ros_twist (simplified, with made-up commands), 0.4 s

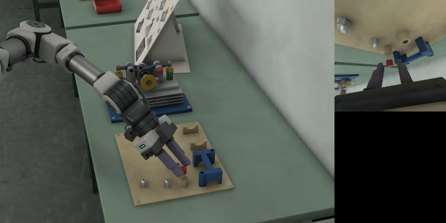R 640 -234 913, 36 -61 -71, 86 50 0, 32. Base. Camera 82 -1001 1695, 47 69 -55, 83 -56 -1

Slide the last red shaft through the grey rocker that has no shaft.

twist: {linear: {x: 0.000, y: -0.001, z: -0.001}, angular: {x: 0.00, y: 0.00, z: 0.00}}
gripper: {position: 0.000}
cmd_vel: {linear: {x: 0.000, y: 0.000}, angular: {z: 0.000}}
